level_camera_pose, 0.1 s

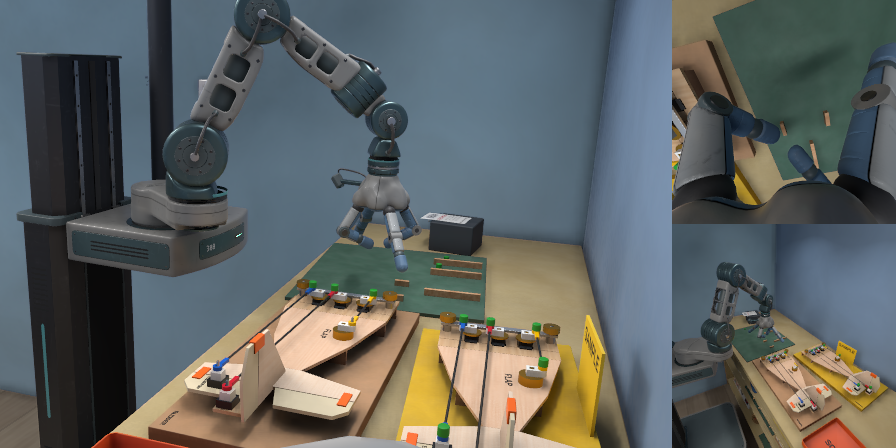R 96 361 1241, -1 100 0, 96 1 28, 20, tips 0 -19 127, 124 0 138, 0 20 127, -124 0 138. Base. Camera 1254, 1 24 97, 100 -4 0
R524590560499600500596501528020t500500500i500500500m500500500r500500500 B500500500

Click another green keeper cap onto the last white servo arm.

R532592571500600500597500523020r501500501
